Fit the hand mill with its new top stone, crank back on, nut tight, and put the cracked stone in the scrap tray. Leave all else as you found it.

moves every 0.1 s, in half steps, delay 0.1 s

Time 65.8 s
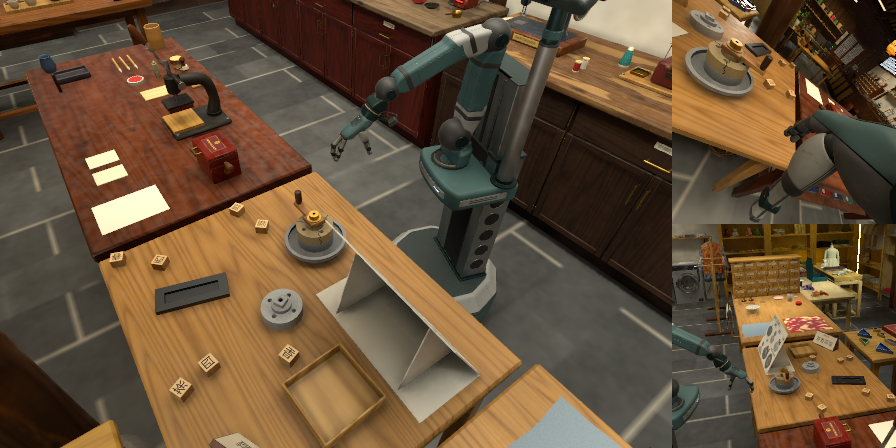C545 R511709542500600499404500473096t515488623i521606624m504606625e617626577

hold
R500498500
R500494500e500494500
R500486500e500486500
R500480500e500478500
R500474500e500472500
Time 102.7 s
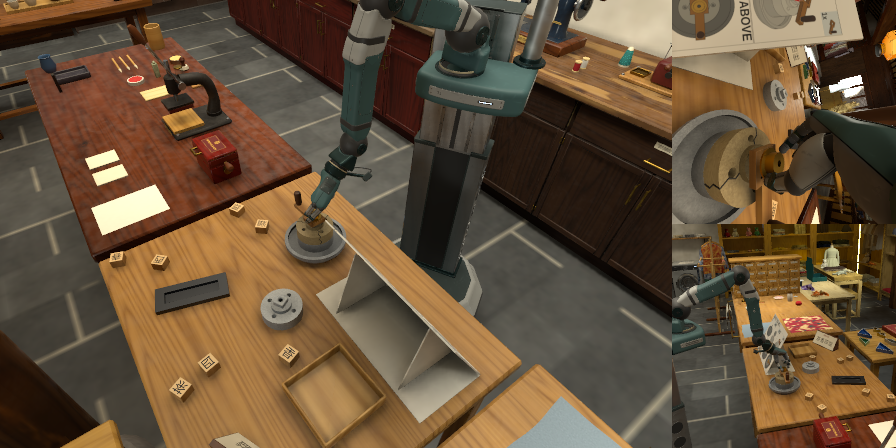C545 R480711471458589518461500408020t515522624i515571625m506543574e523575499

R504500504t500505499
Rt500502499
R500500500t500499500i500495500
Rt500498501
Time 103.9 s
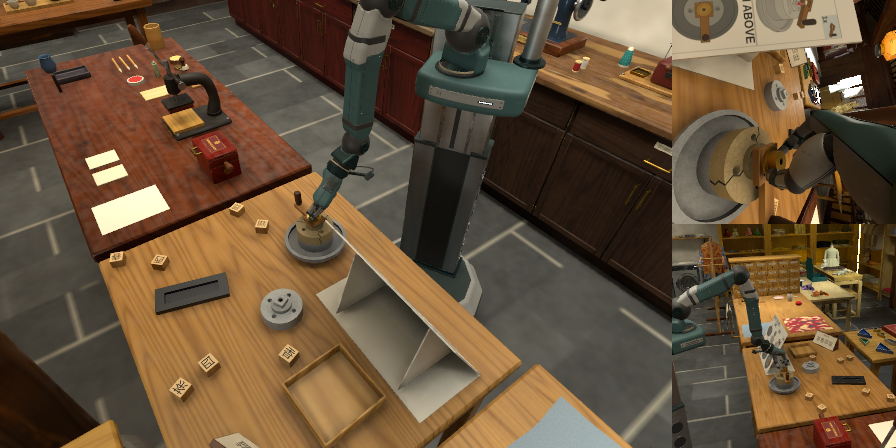C545 R481711472458589518461500408014t515526624i516566625m506544570e523575499

Rm500500497
Ri501487496m500500497
hold
Rm500500497
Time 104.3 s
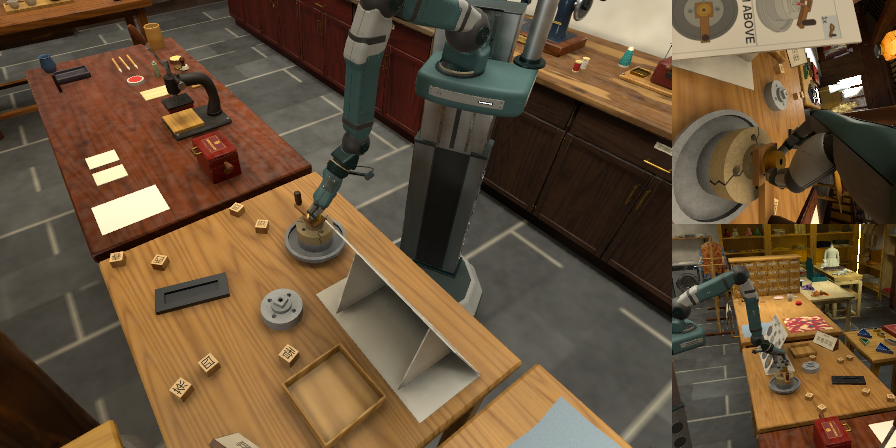C545 R481711472458589518461500408013t515526624i515565625m507544566e524575499

hold
Rt500506499i501494499m500500499
Rt500501500i501500500m500500502
Rt500498500i500502500m500500502
Rt500496500i500504500
hold
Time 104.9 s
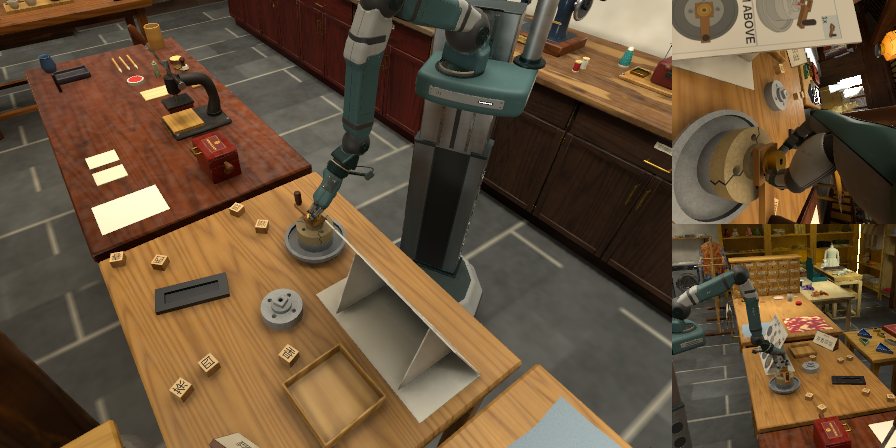C545 R481711472458589518461500408017t515524625i515568625m507544566e523575499

Rt500498500
Ri500501500m500500504
Rm500500506
R490500502500502500500m500500506
R472502507500506500500t500501500m500499503
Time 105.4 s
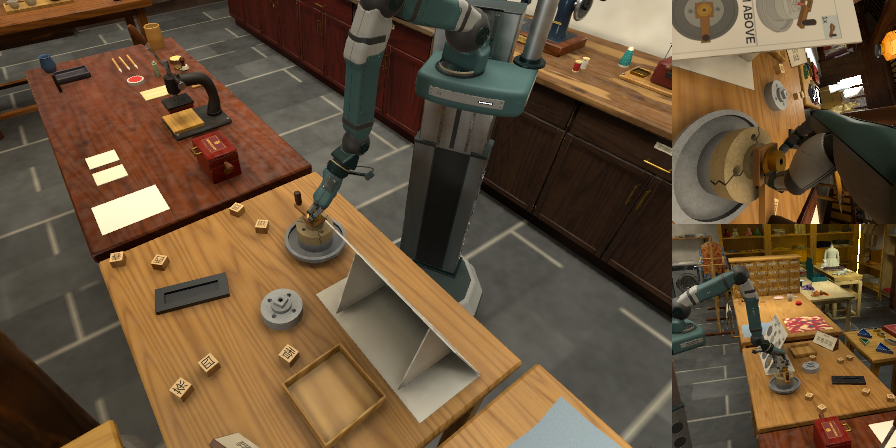C545 R481711472458589518461500408020t515522625i515570626m507543571e523575499

R471502519500508500500m500500502
R490502532500508500500
R528500520500500500500m500501501
R568500492500490500500
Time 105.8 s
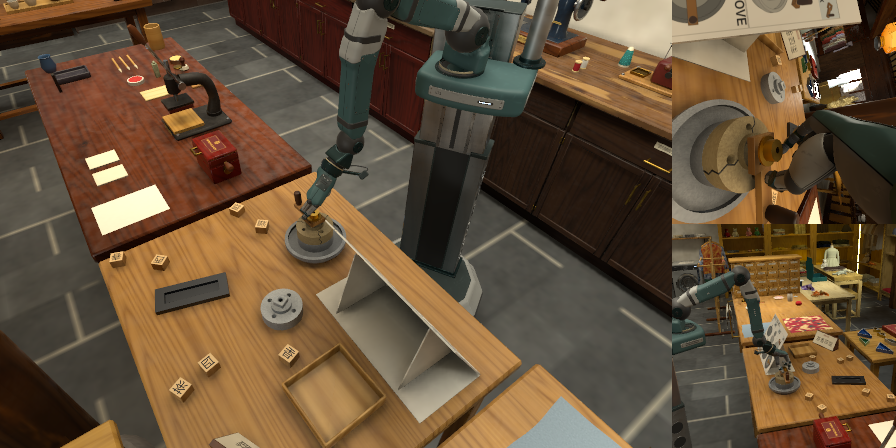C545 R477711476459589520457500410019t515523625i515571626m507543573e522575501

R564500464500486500500
R528502449501488499500i502491499
R472500463500496500500i501493499
R428500498500508500500i500499500
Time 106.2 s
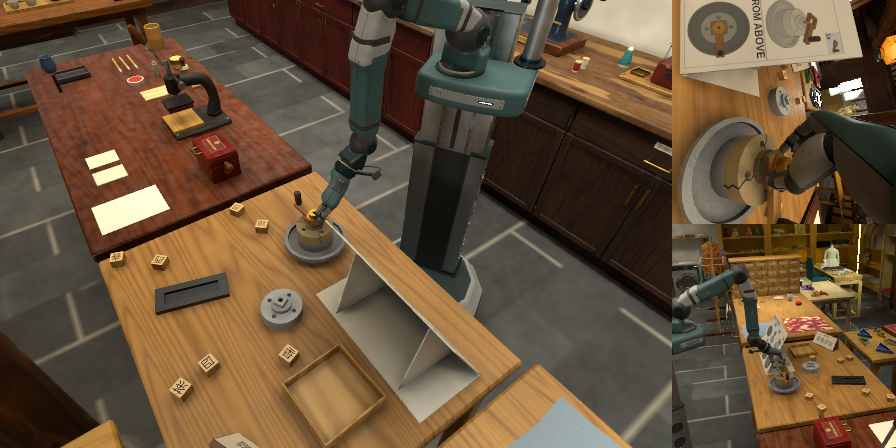C545 R485711469457589516464500407019t515523625i515571625m507544574e525576497

R435500532500514500500
R473502546499512501500
R532502536500502500500
R575498499500490500500
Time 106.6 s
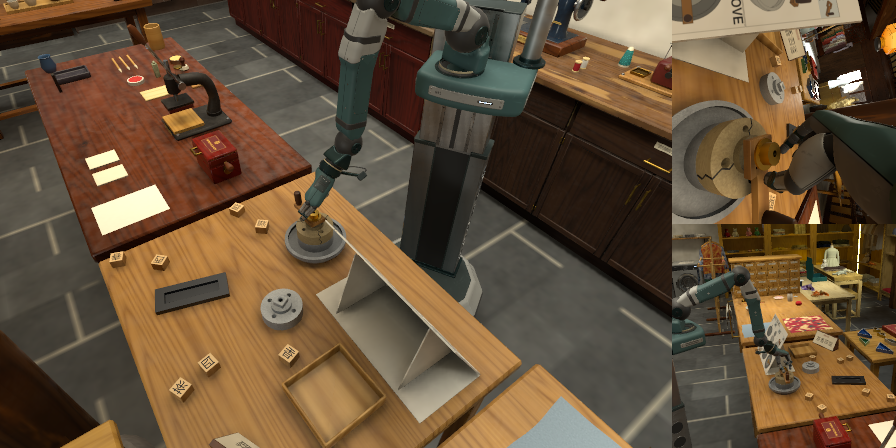C545 R477711475459589520457500410020t515522625i515570626m507544574e522575501

R567498466500486500500
R526502451500488500500i502491499
R469500463500498500500
R428500498500510500500i500499500
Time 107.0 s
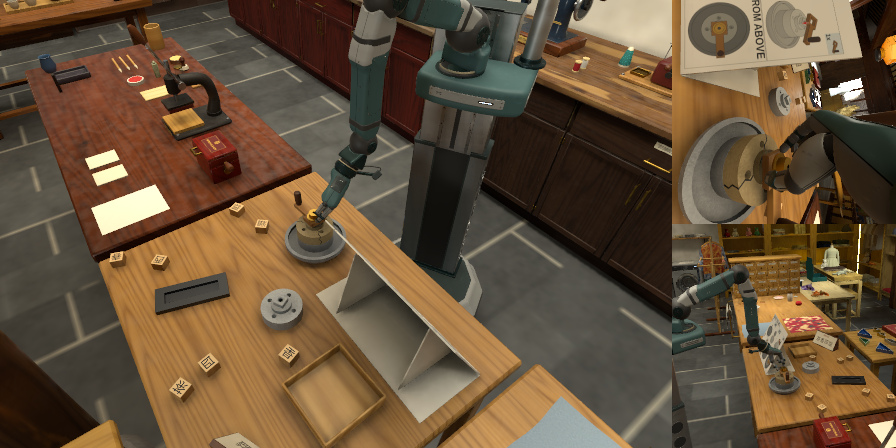C545 R485711469457589516464500407019t515523625i515571625m507544574e525575497

R435498532500514500500
R473502546499512501500t496506499
R521504536500504500500
R545498504500496500500
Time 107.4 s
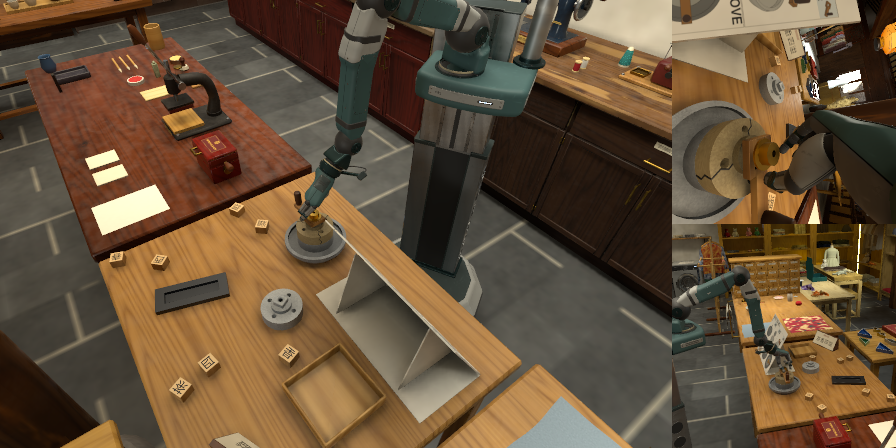C545 R477711476459589520457500410020t515523624i515571626m507544574e522575502

R541498486500492500500
hold
Ri501493499
R504500501i501493499
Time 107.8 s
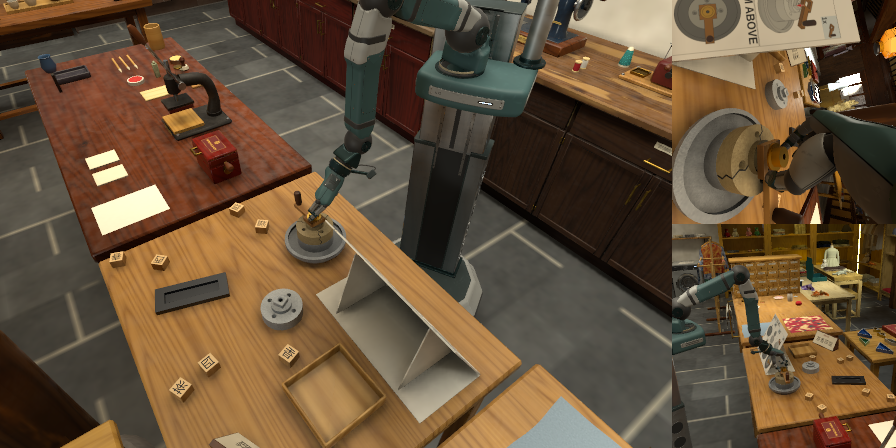C545 R482711474458589518460500408022t515523624i514576626m507544574e523575500

Ri502492498
R498500496i502491498
R491498489500498500500i502490498
R490498488t500504500i500499500
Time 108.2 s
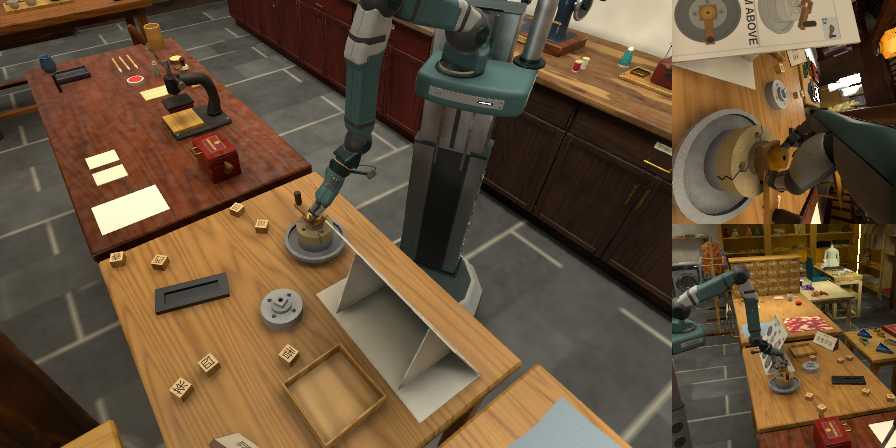C545 R482711473458589518460500408020t515523624i515573625m507544574e523575499

hold
Ri499504501
Rt500499500i500499500
Rt501504499i501494499m500500499
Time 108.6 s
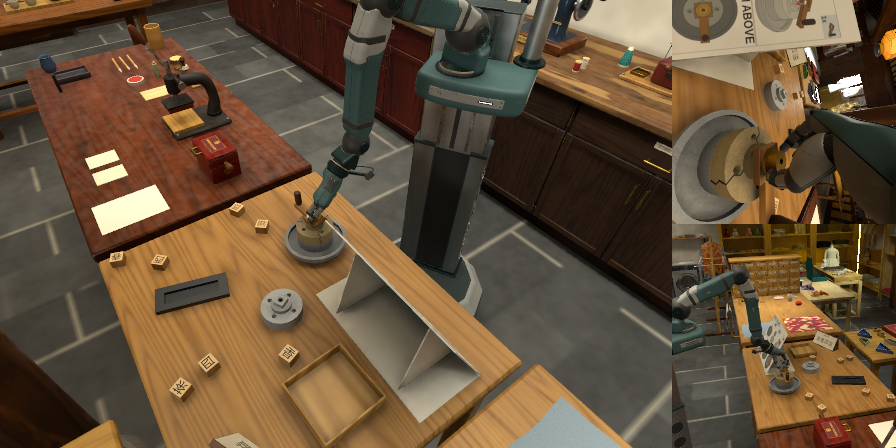C545 R481711472458589518461500408018t515526624i515573625m507544574e523575499

Rt501509498i501489498m500500497
Rt501512497i501489497
Ri501492498m500500497
Rt501512497i501491498m500500497
Rm500500497
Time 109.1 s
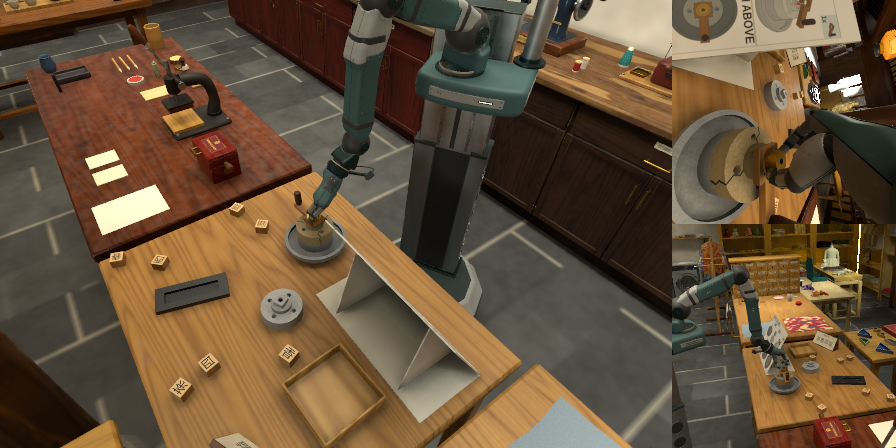C545 R481711472458589518461500408013t515527624i516567624m507544570e523575499

Rm500500497
Rm500500497
hold
Rm500500497
hold
R499494499
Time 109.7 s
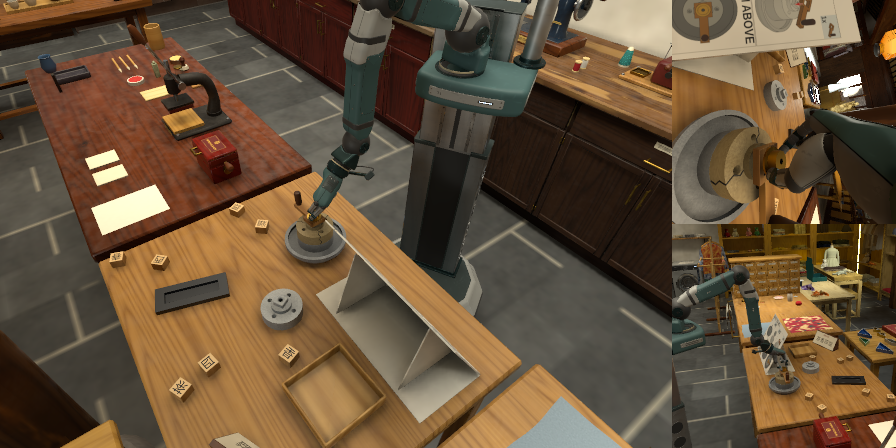C545 R481711472458589518461500408013t515527624i516567624m507544564e523575499

R499484499m500501498
R508474500500498500500
R524466501500496500500
R551478501500494500500
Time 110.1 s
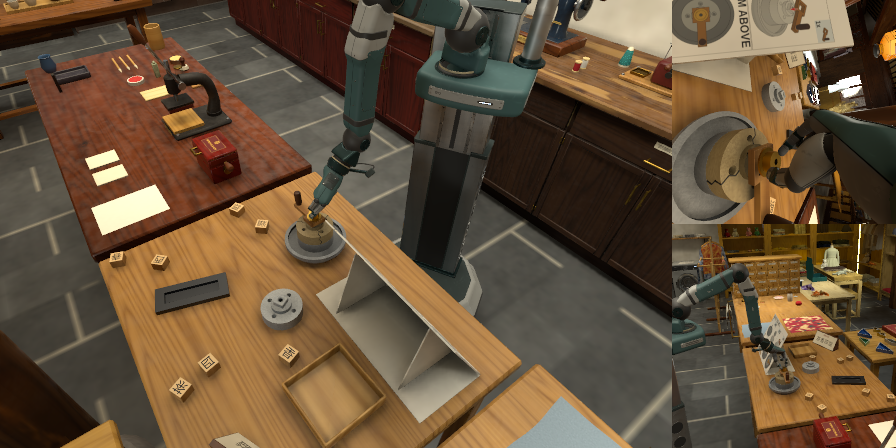C545 R483706472458589517462500408002t516536622i517560623m507545562e526571500

R579506503500490500500i500497500
R599528502501484499500t500503500i500497500
R586530501501486499500t499495503i499504503m499499512
R547516500500492500500t499495503i499504502
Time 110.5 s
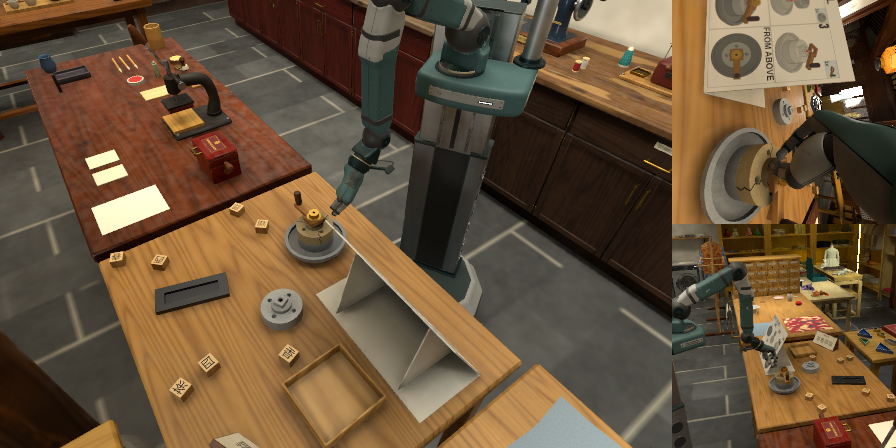C545 R500709472456589514470500405000t516538622i516558624m507544565e529572494

Rt499498503i499501502
Rt500502501i500497501
R500500500t500505500i500496500m500500501
Rt500506500i501494500
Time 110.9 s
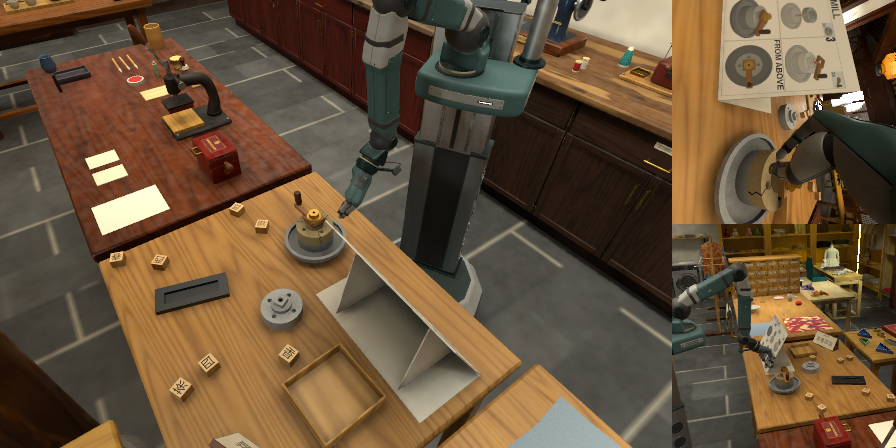C545 R502710472456589513471500404000t515537624i516558626m506544574e530573493

Rt500497500i500501500
R494496500498506496500t500481500i499517500
R486490501497512492500t500478500i499520500
R479484499494520486500
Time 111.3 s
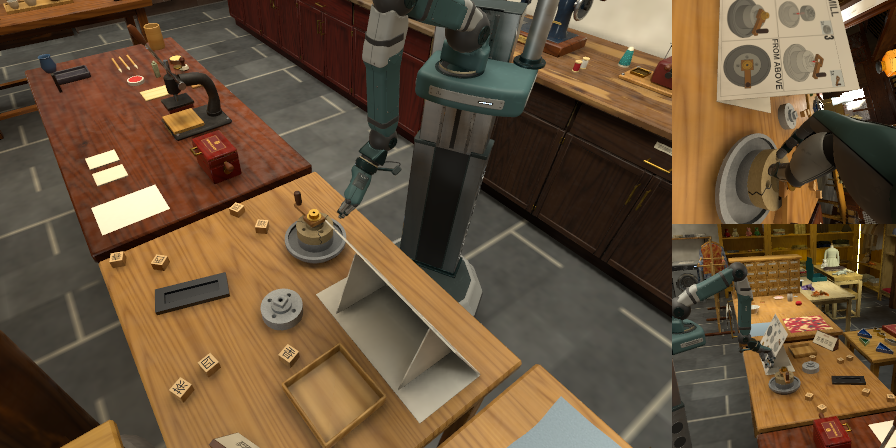C545 R501709472459590514467500405017t515525625i515570626m506544575e530572494

R475482501492526482500
R470480500492530479500
R470480500489530479500
R472482501488532481500
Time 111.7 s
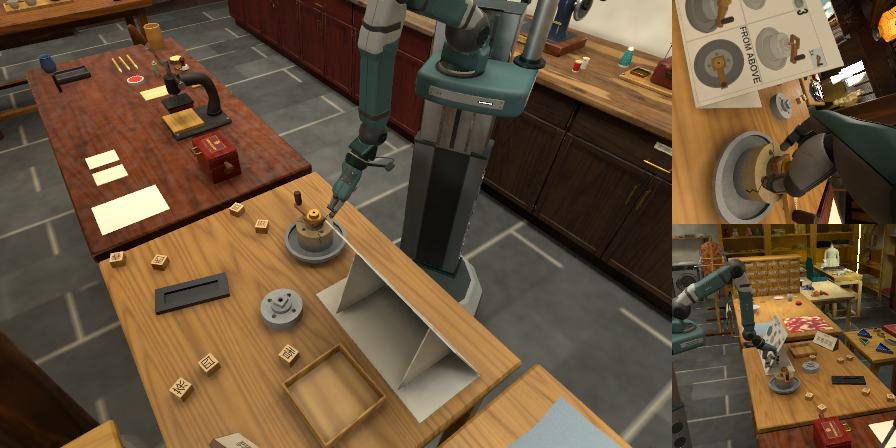C545 R496705472476596514449500414028t515517625i515576626m506544575e530566499

R472486501488532483500
R473490502488530483500
R473492502487532485500
R475494504487532485500
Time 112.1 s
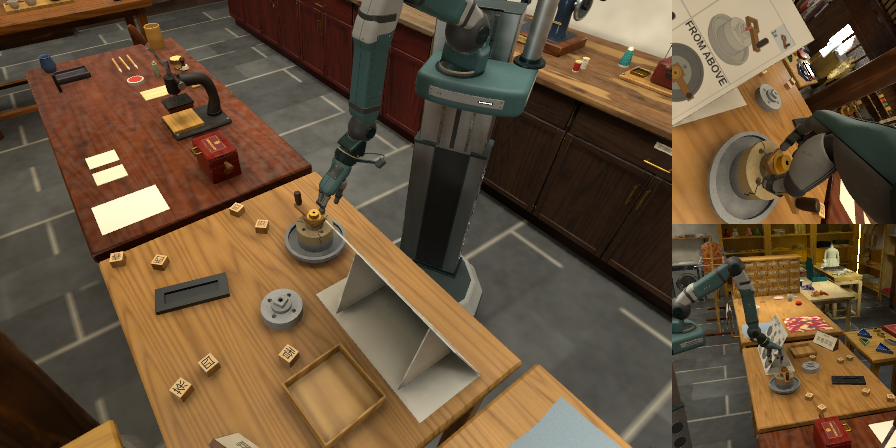C545 R491703472490599509431500428028t515517625i515576626m506544575e529564502

R475496504485532486500
R476498502484532488500
R477502504484532488500
R475502504483532489500
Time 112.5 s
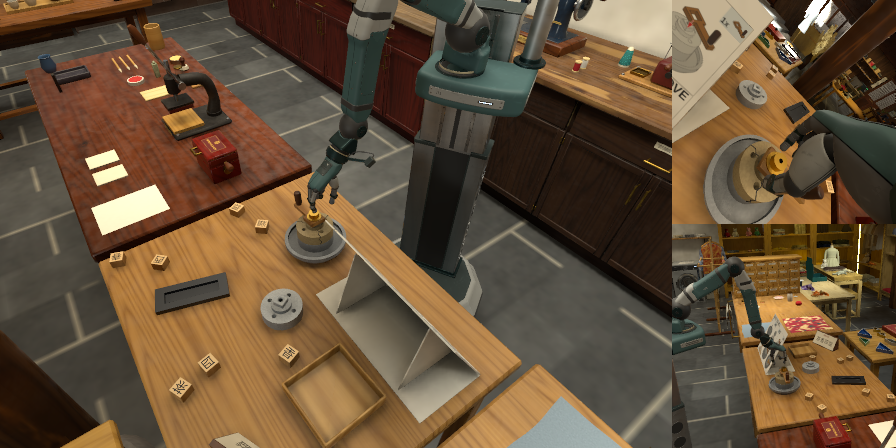C545 R486703472501600499416500446028t515517625i515576626m506544575e527565504

R476504505481532491500
R476506505481532491500
R479510505481528494500
R483516503487522496500
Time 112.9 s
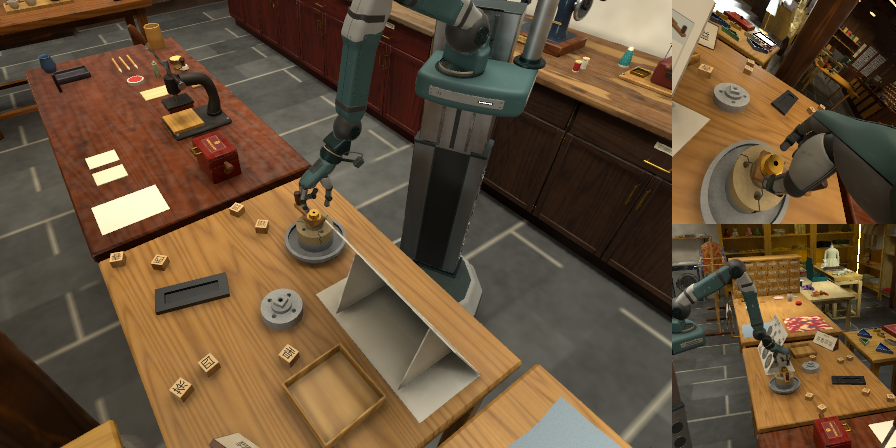C545 R482704472506599485406500466028t515517625i515576626m506544575e524568505

R489524503491514497500
R493526502496508499500
R499526501
R501518501
